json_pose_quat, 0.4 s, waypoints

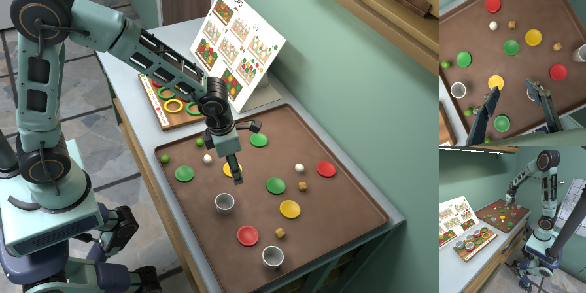R 470 -137 112, 23 -5 -97, -21 -98 0, 71. Base. Camera 135 -652 918, 31 57 -76, 89 -45 4
{"arm": {"position": [0.470, -0.137, 0.112], "rotation": [0.011, 0.987, -0.107, 0.119], "gripper": 0.071}, "base": [0.000, 0.000, 0.000]}

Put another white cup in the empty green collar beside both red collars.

{"arm": {"position": [0.460, -0.286, 0.106], "rotation": [0.024, 0.979, -0.170, 0.107]}}
